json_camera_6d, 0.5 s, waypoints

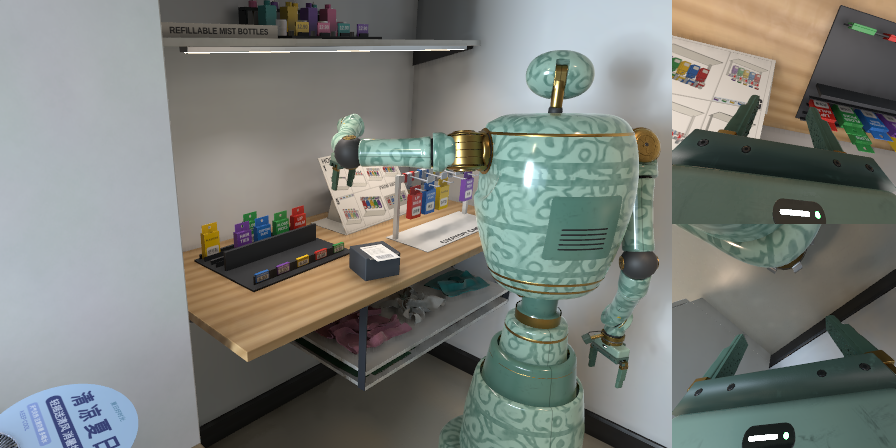R 886 492 1744, -1 94 33, -27 -32 91, 110. L 22 -137 1854, -13 89 43, -70 23 -68, 66. Base. Camera 1500, 1 -94 -33
{"right": {"position": [0.886, 0.492, 1.744], "rotation": [-0.962, 0.081, -0.262, -0.274, -0.319, 0.907], "gripper": 0.110}, "left": {"position": [0.022, -0.137, 1.854], "rotation": [0.702, 0.393, -0.593, -0.699, 0.225, -0.679], "gripper": 0.066}, "base": [0.000, 0.000, 0.000]}

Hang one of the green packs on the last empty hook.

{"right": {"position": [0.886, 0.492, 1.744], "rotation": [-0.962, 0.080, -0.262, -0.274, -0.319, 0.907], "gripper": 0.110}, "left": {"position": [0.022, -0.137, 1.854], "rotation": [0.702, 0.393, -0.593, -0.699, 0.225, -0.679], "gripper": 0.066}, "base": [-0.007, 0.087, 0.000]}
